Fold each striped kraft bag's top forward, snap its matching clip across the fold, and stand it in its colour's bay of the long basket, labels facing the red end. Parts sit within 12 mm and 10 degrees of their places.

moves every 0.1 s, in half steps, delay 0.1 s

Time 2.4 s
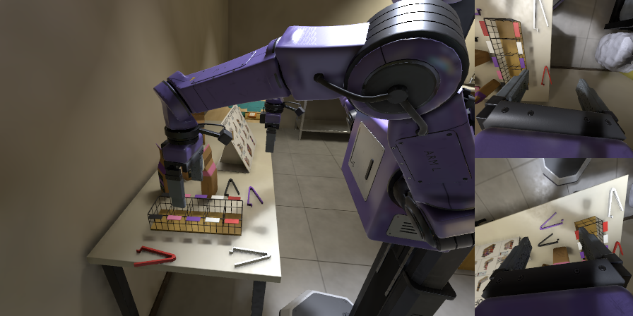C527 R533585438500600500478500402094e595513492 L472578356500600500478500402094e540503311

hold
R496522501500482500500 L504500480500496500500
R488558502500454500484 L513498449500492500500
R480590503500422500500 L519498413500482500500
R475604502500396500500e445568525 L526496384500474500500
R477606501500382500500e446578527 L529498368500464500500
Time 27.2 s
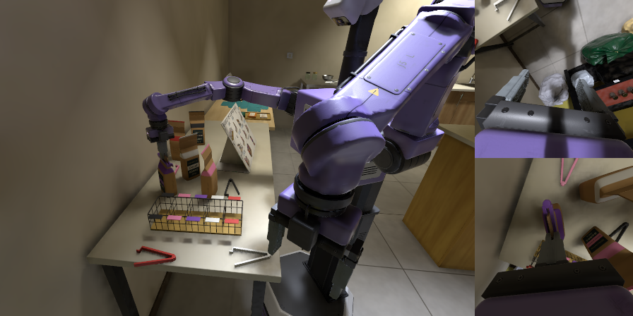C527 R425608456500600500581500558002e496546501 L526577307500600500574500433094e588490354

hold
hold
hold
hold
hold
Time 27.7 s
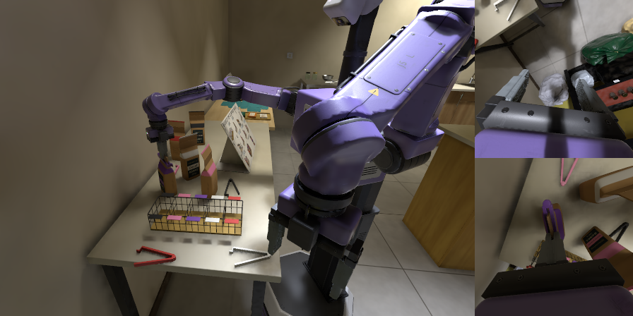C527 R425608456500600500581500558002e495546501 L526577307500600500574500433094e588490354

hold
hold
hold
hold
hold
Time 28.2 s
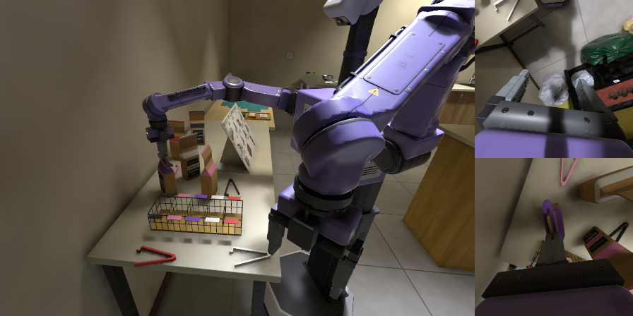C527 R425608456500600500581500558002e496546501 L526577307500600500574500433094e588490354

hold
hold
R510466490500478500500e500492502
R521432478500452500500e505478505
R538402461500420500500e507466505
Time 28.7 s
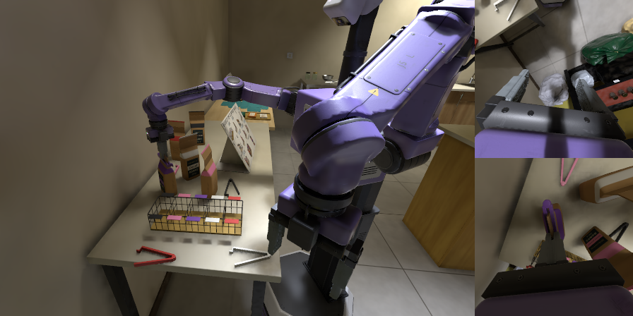C527 R425606455500600500578500563002e496545502 L526577307500600500574500433094e588490354

R553394447500398500500e509466506
R565404439500386500500
R566416435498380500500
R564434435498380500500
R562444433498380500500e501492486
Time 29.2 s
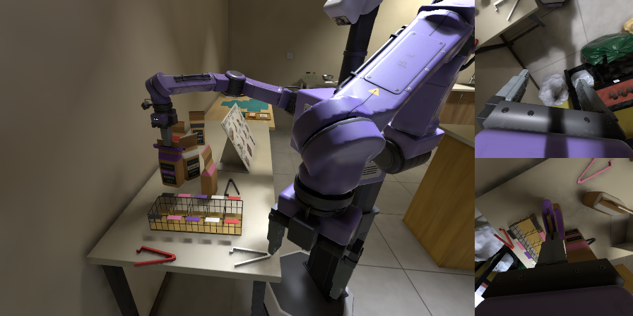C527 R437586444500600500512500599002e497538502 L526577307500600500574500433094e588490354

R565454429500380500500e498500479
R566462423500380500500e496506471
R569474418500380500500
R571488410498380500500
R570506404498382500500
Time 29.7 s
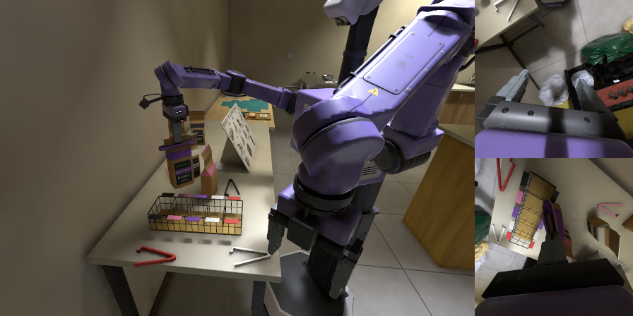C527 R451578428500600500430500571002e497539496 L526577307500600500574500433094e588490354

R571522400498390500500e491536441
R564528413500412500500
R554526433500438500500
R534516462500466500500
hold
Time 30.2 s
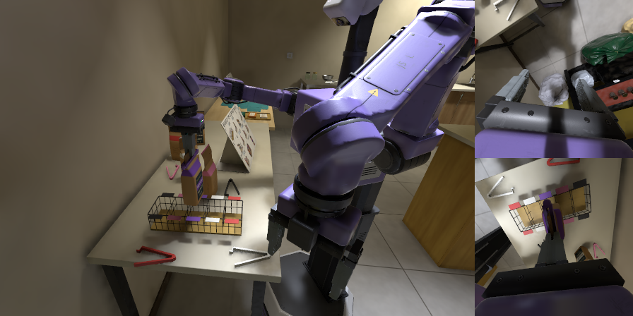C527 R464583410500600500401500511002e496545486 L526577307500600500574500433094e588490354

hold
hold
hold
hold
hold
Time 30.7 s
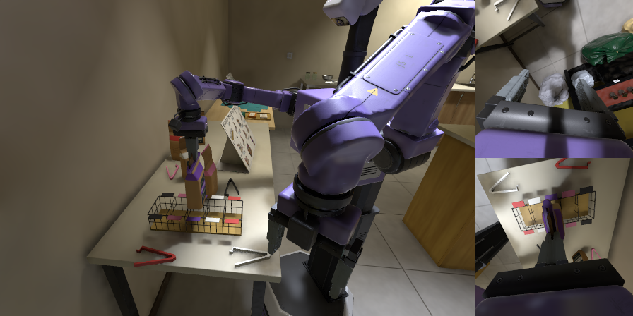C527 R466583409500600500400500507002e496545486 L526577307500600500574500433094e588490354

hold
hold
R502526502
R502556502
R502588502
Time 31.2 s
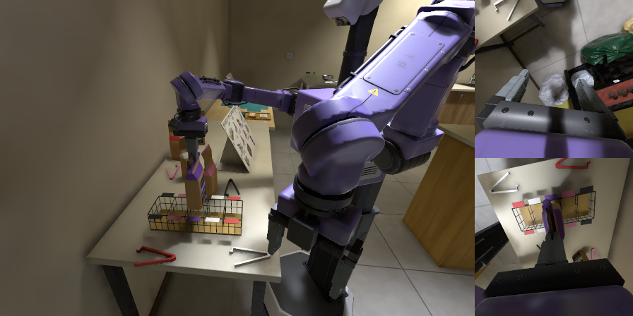C527 R466585409500600500400500507002e495547486 L526577307500600500574500433094e588490354

R500596502e494556511
R500586500e495552503
R502566500e497544504
R502542500
R502528500
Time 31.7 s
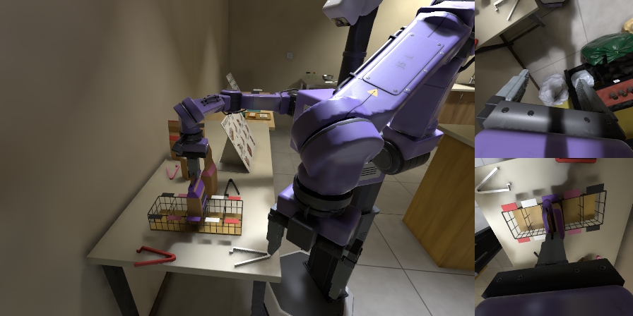C527 R465603409500600500400500507002e494557488 L526577307500600500574500433094e588490354

hold
R502506500
hold
hold
hold
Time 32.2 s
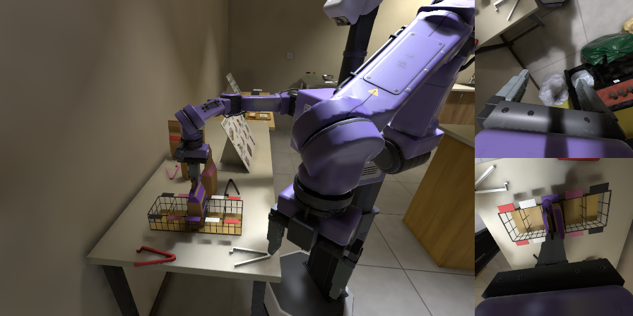C527 R466606409500600500400500507002e494558488 L526577307500600500574500433094e588490354

hold
R500500502500500500523
hold
hold
hold
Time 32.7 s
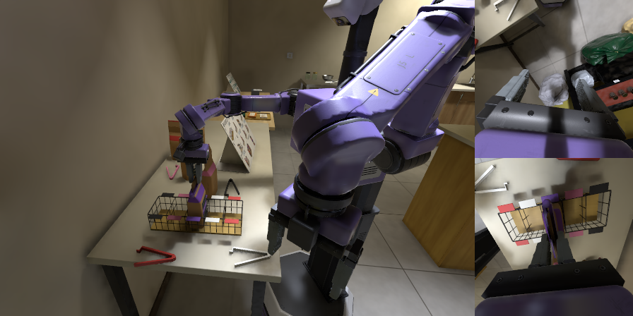C527 R466606409500600500400500507025e494558488 L526577307500600500574500433094e588490354

R500506498
R500520498500500498500
R500530498
R500524498498500498500
hold
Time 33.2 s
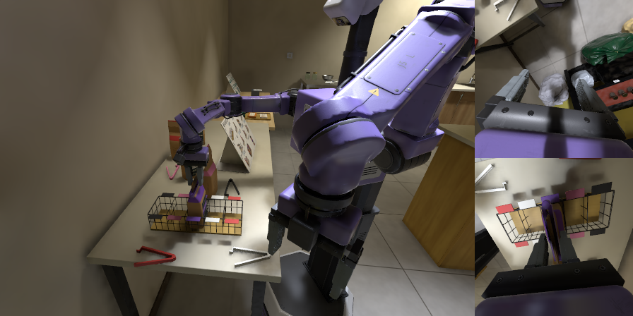C527 R466610409501600500400501507025e494560488 L526577307500600500574500433094e588490354

R500502500
hold
R500500500500500500474
R500500500
hold
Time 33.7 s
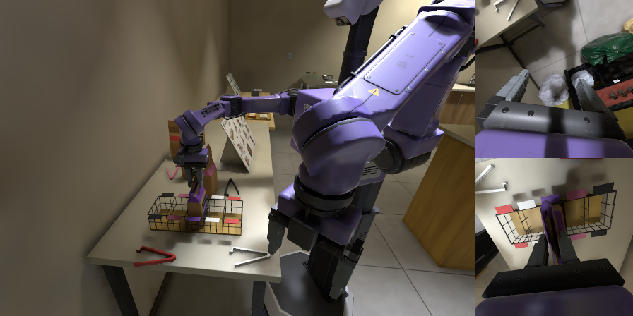C527 R466610409501600499400501507016e494560488 L526577307500600500574500433094e588490354

hold
hold
R500490500498500498500
R502478502497500495500
R502466502495500493500
R502462502493500493500
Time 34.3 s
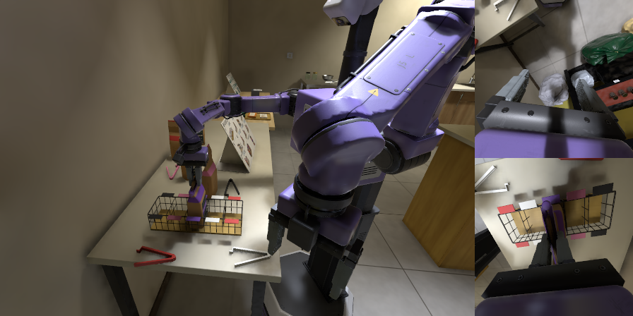C527 R466607409503600498400504507016e494559488 L526577307500600500574500433094e588490354

R502472502
R500484500
hold
hold
hold
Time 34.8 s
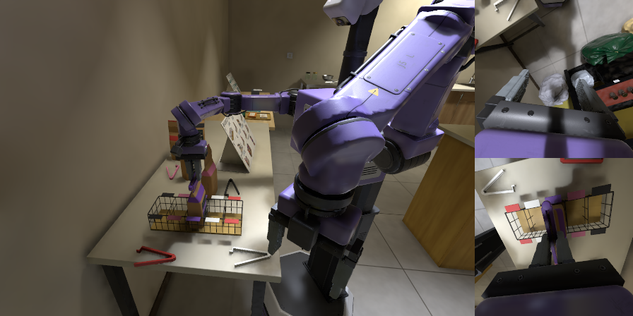C527 R466604409506600496400506507016e494558489 L526577307500600500574500433094e588490354

R500500500500498500512
hold
R500498500
R500478498503500505500e501494496
R499452496508502512522
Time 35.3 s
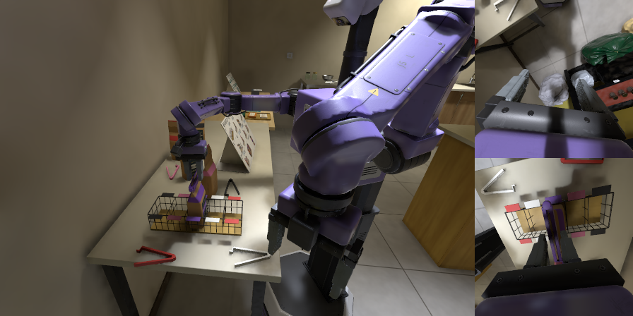C527 R466603409505600496400506506028e494557489 L526577307500600500574500433094e588490354

R500432490508502512500
R499428485
R500446488
R499470494
hold
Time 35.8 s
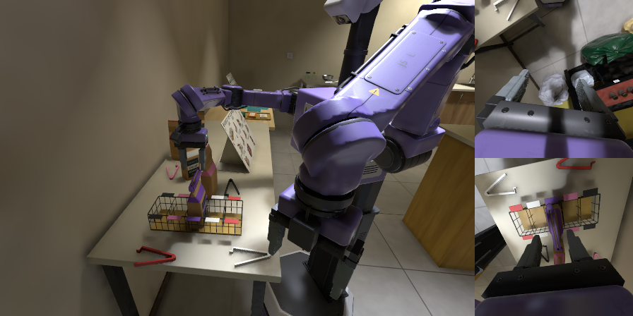C527 R466591407500600500400500507050e495550485 L527577307500600500574500433094e588489354

hold
hold
R519500477500508500500
R542502453500520500528
R570512424502540500500e512488447
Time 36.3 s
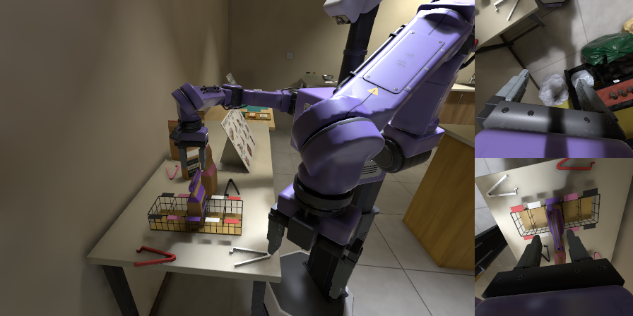C527 R468591404500600499401500511058e495549482 L526577307500600500574500433094e588489354

R587524409502560500500e517488436
R598544403500578500500e519492432
R598560407500590500500e522494431
R588580413500596500500e524504427
R575596417498600500500e526516428
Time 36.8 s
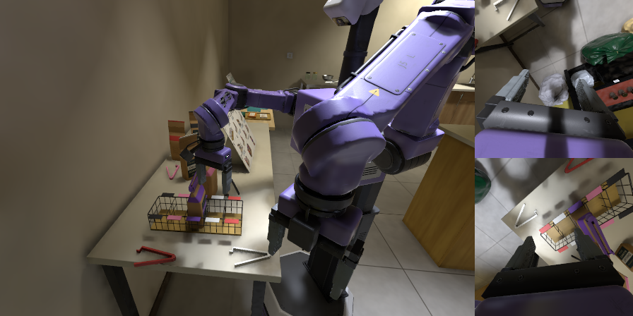C527 R488600385500600501422500562078e500547467 L526577307500600500574500433094e588490354

R562612422498598502500e529530426
R552620431498596502500e531538427
R547628446498586500500e528546438
R540626463498574500500e524552452
R531608479498556500500
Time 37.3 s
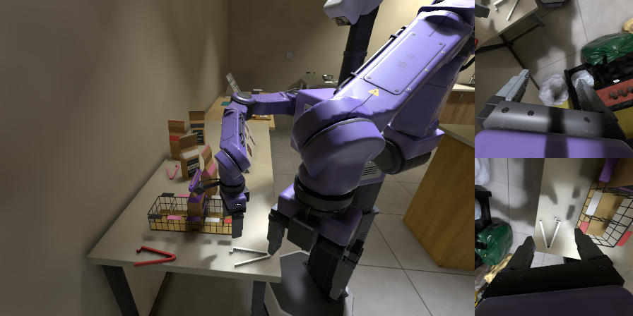C527 R499626371500600500478500598078e506555453 L526577307500600500574500433094e588490354

R522582492498536502500
R513550498498520502500
hold
R500506500500502500500
hold
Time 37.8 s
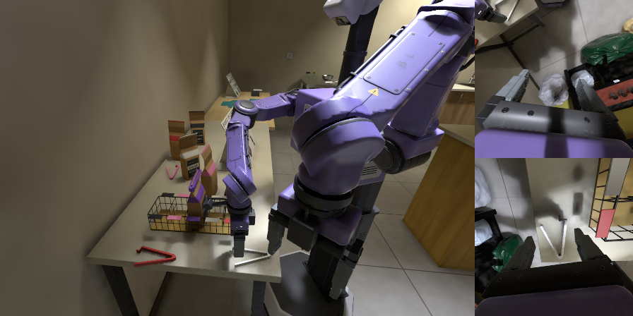C527 R502637370500600500495500600078e508559451 L526577307500600500574500433094e588490354

hold
hold
R496526501
R493550503500498500500
R491570502
R494570501
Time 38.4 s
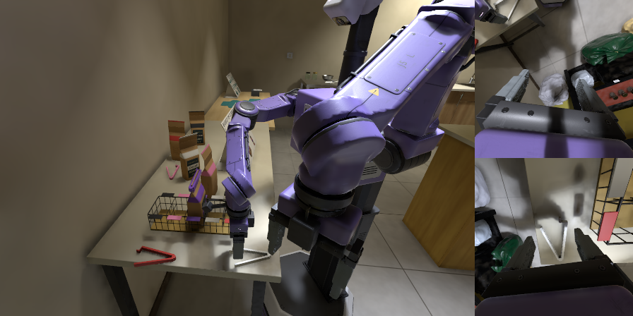C527 R502642370500600500495500600078e509563450 L526577307500600500574500433094e588490354

R496562499e511542496
R498548500
R500530500
hold
hold
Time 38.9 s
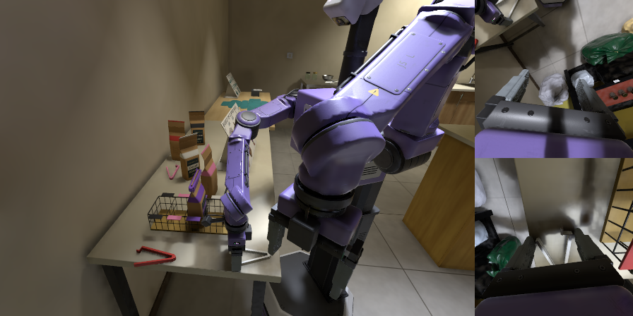C527 R501653370500600500494500600078e510569448 L526577307500600500574500433094e588490354

hold
R500500500500500500460
hold
hold
hold
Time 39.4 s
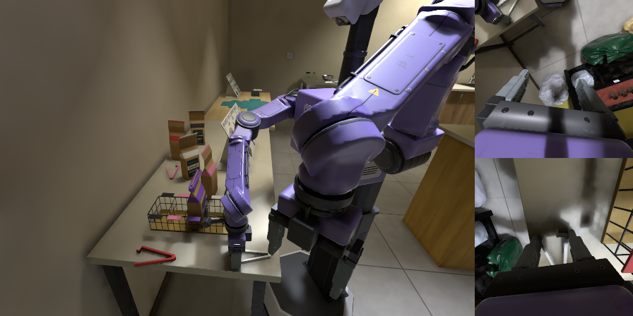C527 R501653370500600500494500600038e511569448 L526577307500600500574500433094e588490354

hold
hold
hold
hold
R500498502500500500497
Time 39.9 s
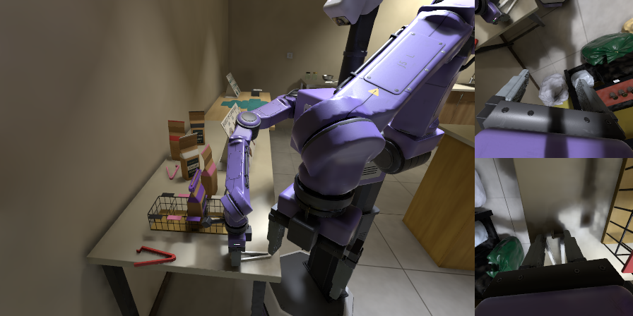C527 R501653370500600500494500600038e511569448 L526577307500600500574500433094e588490354

hold
R500500502500500500497
R500500500
R500500500500500500497
hold
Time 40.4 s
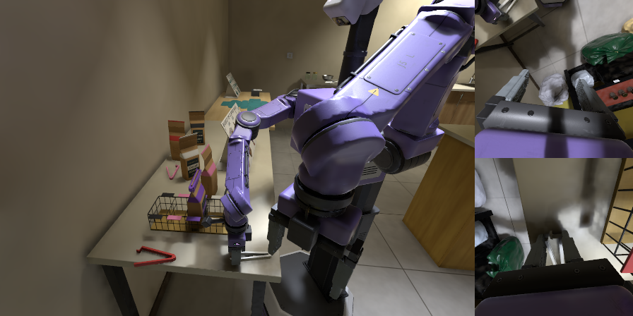C527 R501653370500600500494500600029e510569448 L526577307500600500574500433094e588490354

R500500500500500500497
hold
R500500500500500500497
hold
R500500500500500500497
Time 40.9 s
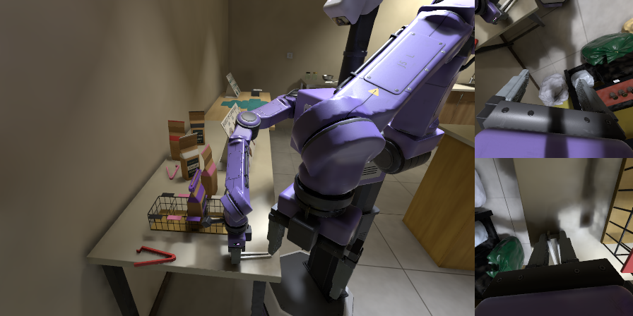C527 R501653370500600500494500600024e510569448 L526577307500600500574500433094e588490354

hold
R500500500500500500497
hold
R498484502
R491452504
R484412511
R475380522e468428541
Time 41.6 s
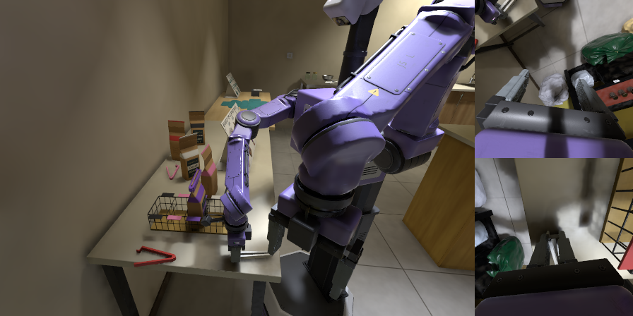C527 R500649370500600500494500600021e509565450 L526577307500600500574500433094e588490354

R468364539e463422554
R460360557e461418572
R455366575e463420584
R453378593e465428595
R451390606500506498500
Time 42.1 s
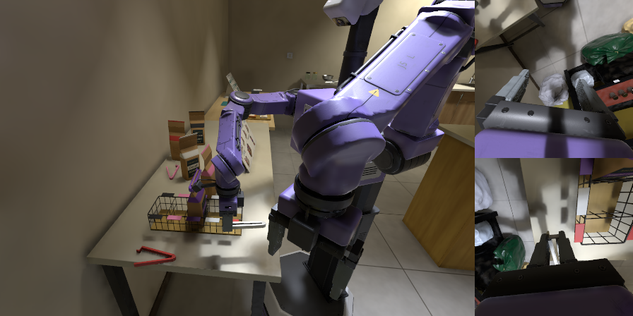C527 R492621380499600499494501600021e500548465 L526577307500600500574500433094e588490354

R451402617500520498500
R447412624500540498500
R446418628502560498500e500440616
R444424632503576496500e508446614
R440428631501590496500e517450609
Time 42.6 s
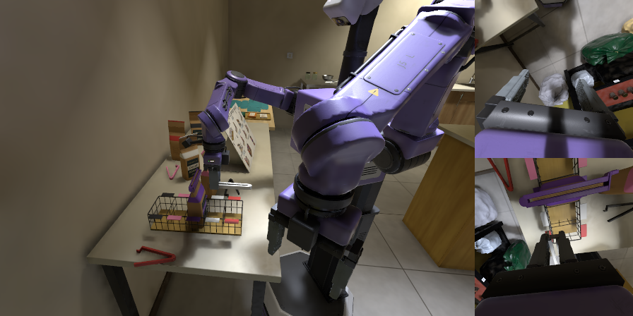C527 R481601405499600499518501598021e498535490 L526577307500600500574500433094e588490354

R435434632501600496500e526452605
R431438631499610496500e532456596
R429446633499616496500e536462589
R425452634499618496500e537468581
R421460635498620498500e535476570
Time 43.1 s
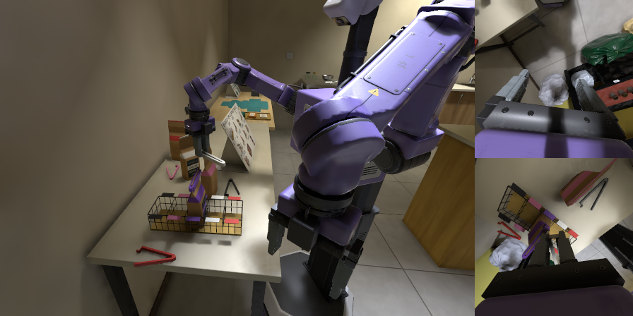C527 R467588433501600497581501558021e504526511 L526577307500600500574500433094e588490354

R417468634498620498500e533484561
R416480636498618498500e528490554
R416492638498614498500e523498547
R416504638500608500500e519504540
R418516639500600500500e512512533
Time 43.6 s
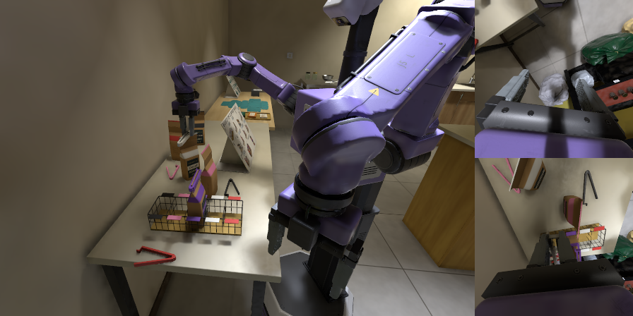C527 R449582462499600495597499476021e510524523 L526577307500600500574500433094e588490354

R419528635500588502500e505518527
R421538631500576502500e496524520
R428542616502556502500e490528510
R443542595502534500500
R459532563
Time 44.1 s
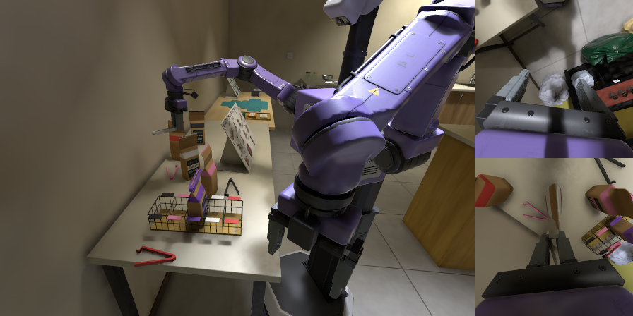C527 R432589489496600496568499427021e510529527 L526577307500600500574500433094e588490354

R479518533
R491506513
hold
hold
hold
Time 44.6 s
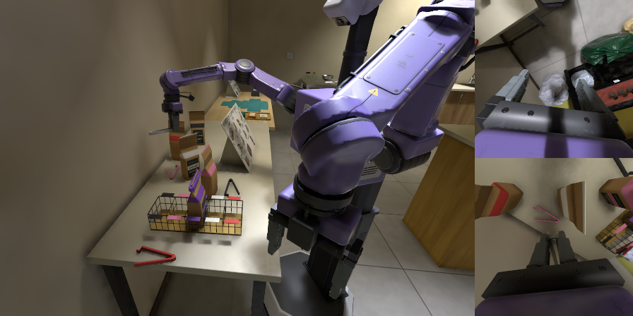C527 R428592495496600497565500424021e509531527 L526577307500600500574500433094e588490354

R530506514500498502490
R564512529497498504490
R596518541495498503490
R607520545495498503500e585532608
R596518529496498501500e571540587
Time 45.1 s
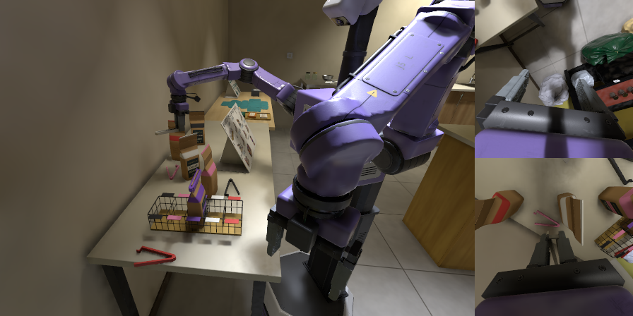C527 R439594500494600495566501425020e519532541 L526577307500600500574500433094e588490354

R576516509498498502500
R549512491
R529510485
R520510483
R515512487
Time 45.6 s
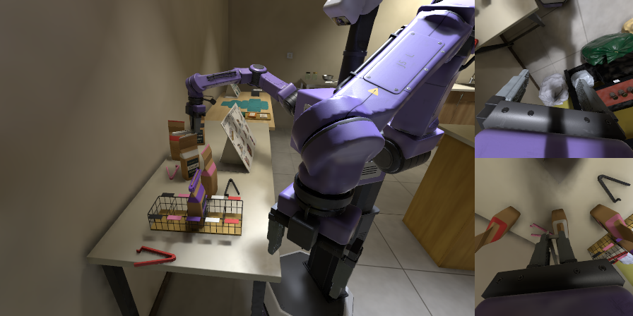C527 R452597501492600494567500425020e526537550 L526577307500600500574500433094e588490354

R513516488
R508520491
R505522493
R503524496
R502520498
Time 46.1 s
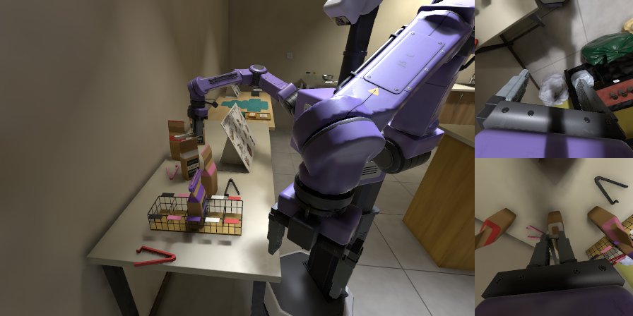C527 R454601499493600494567500425020e526538550 L526577307500600500574500433094e588490354

R500518500
R500514502
R500512502
R500516500
R500520500
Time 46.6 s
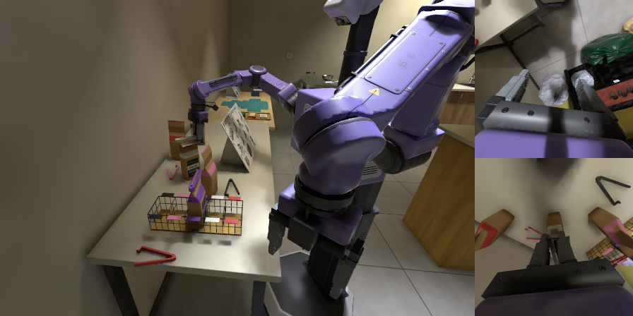C527 R454604499493600493567500425020e526539550 L527577307500600500574500433094e588490354

R500526500503500496500
R500528500505500495500
R500532498505500493500
R500532498507500493500
R500524498505500495500
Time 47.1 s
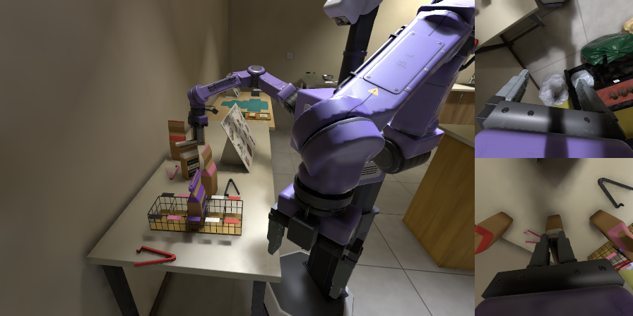C527 R454610498496600496567500426020e523538548 L526577307500600500574500433094e588490354

hold
hold
hold
hold
R500498500500500500510
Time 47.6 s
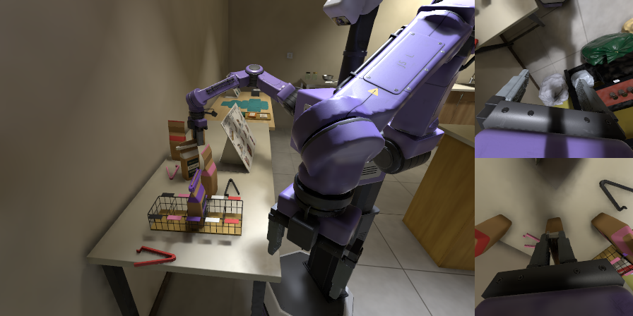C527 R454612498497600498567500426020e522537547 L526577307500600500574500433094e588490354

R500500500500500500503
R496500497
R482504486503500496500
R468508475503500494500e459486457
R470508476
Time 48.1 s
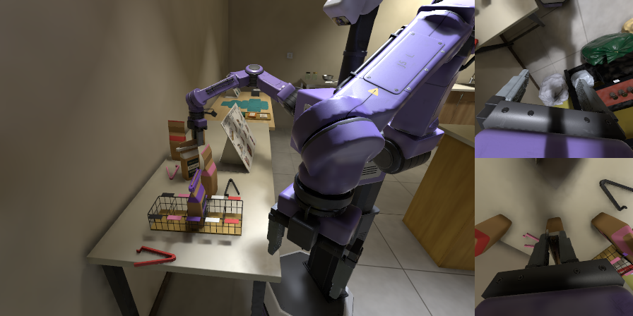C527 R453612497498600499567500426023e519536543 L526577307500600500574500433094e588490354

R481506484
hold
hold
R502498502500500500500
R502500500500500500492
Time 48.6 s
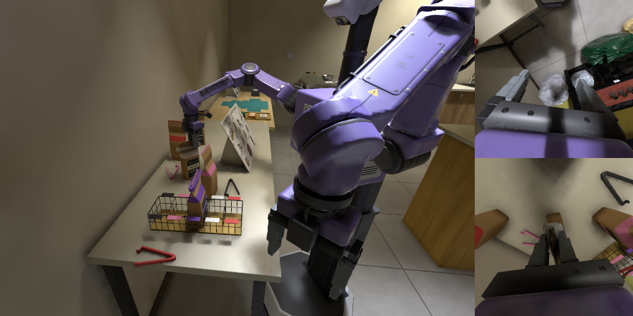C527 R450613495500600499567500426023e517536541 L526577307500600500574500433094e588490354

hold
hold
hold
R500498500
R500492500500500500494
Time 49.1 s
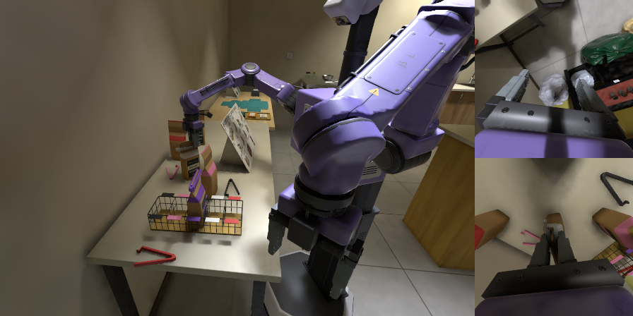C527 R450613495500600500567500426019e517535541 L526577307500600500574500433094e588490354

R500486500
R502484500
R502486502
R502492502500500500492
R502496502500500500492
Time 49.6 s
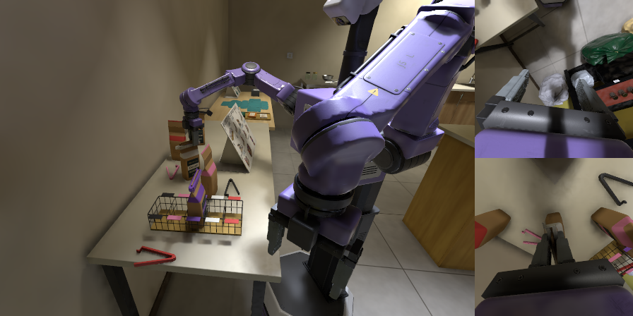C527 R450610495500600500567500426016e517535541 L526577307500600500574500433094e588490354

R500498500
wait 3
R500500500
hold
hold
R500500500500500500510
R500500500500500500508
hold
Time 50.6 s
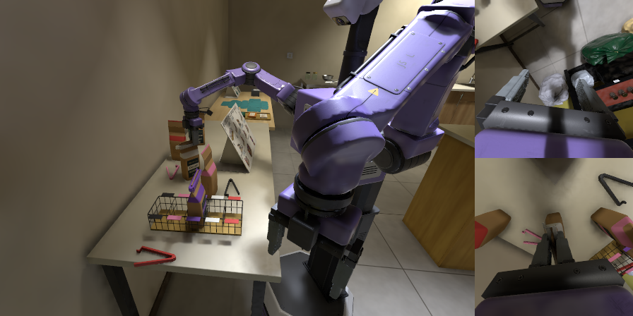C527 R450610495500600500567500426026e517534541 L526577307500600500574500433094e588490354

hold
R495496495
R483488484
R472486476
R467490471
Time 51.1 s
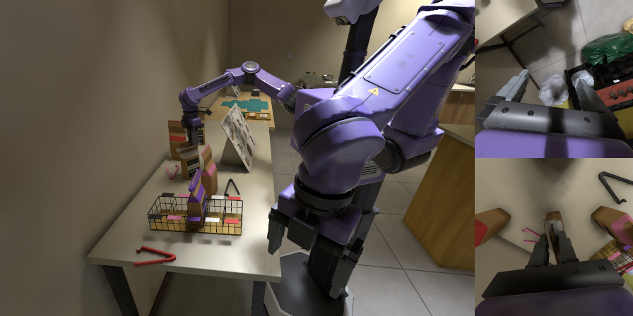C527 R448608493500600500567500426024e515533538 L526577307500600500574500433094e588490354

R472496474
hold
hold
hold
R502500500500500500476
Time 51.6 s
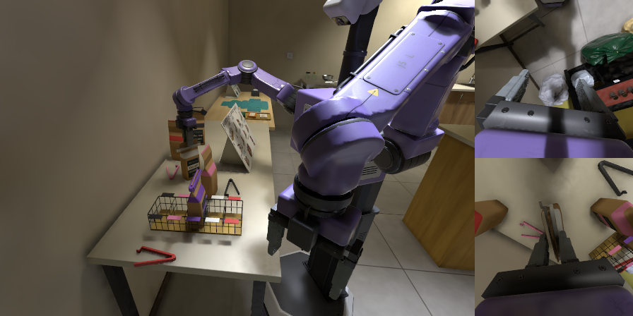C527 R444608490500600500567500426024e513532534 L526577307500600500574500433094e588490354

R500500500
hold
hold
hold
hold
